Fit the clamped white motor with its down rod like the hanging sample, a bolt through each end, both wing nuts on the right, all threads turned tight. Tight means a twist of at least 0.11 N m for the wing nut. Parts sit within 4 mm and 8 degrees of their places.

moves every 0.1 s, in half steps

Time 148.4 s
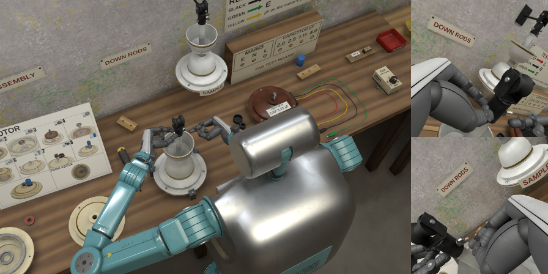C558 R494826460403522488494524597000t521544580i517547624m506544575e590863454 L476824457582530549551500414000t515465624i516445625m507455563e426818344

R528502515
hold
R502500501
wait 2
Rt500501502i499504501
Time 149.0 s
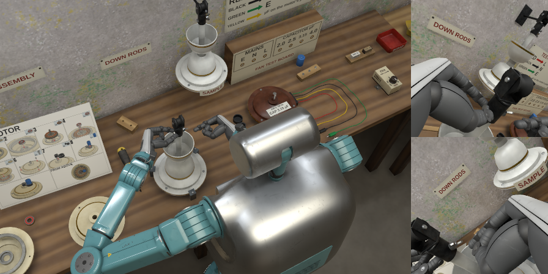C558 R497827462403522488494524597000t521544580i517547624m506544575e594863454 L476824457582530549551500414000t515465624i516445625m507455563e426818344

Rt500499515i498518504
Rt497483537i497536504
Rt495455541i498546501
Rt495449527i500541497
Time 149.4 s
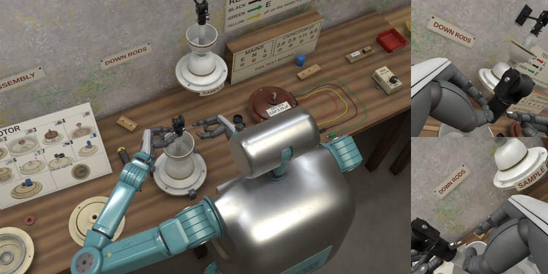C558 R496827462403522488494524597032t517518623i515585628m506544575e594863454 L476824457582530549551500414000t515465624i516445625m507455563e426818344

Rt498461508i501528495
Rt499481498
Rt500492498i500506498
hold
Rt500504501i500498501
